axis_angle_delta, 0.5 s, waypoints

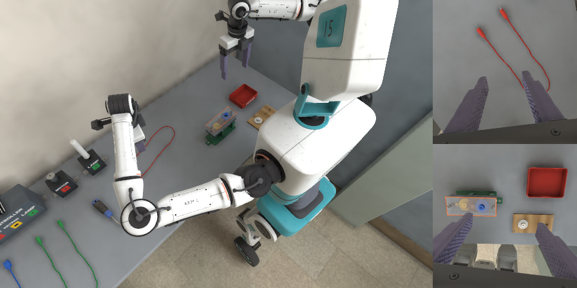R 459 -52 318, 0 0 -100, 0 -100 0, 100. L 450 420 250, 20 -1 -98, 97 -13 20, 54. Base. Camera -112 483 1006, 42 -32 -85, -62 -78 -2

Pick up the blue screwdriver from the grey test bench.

right position: 0.0 0.0 0.0
left position: -2.8 10.8 -4.5; rotation: -0.15 0.11 0.98 44.7
base: 0.0 0.0 0.0
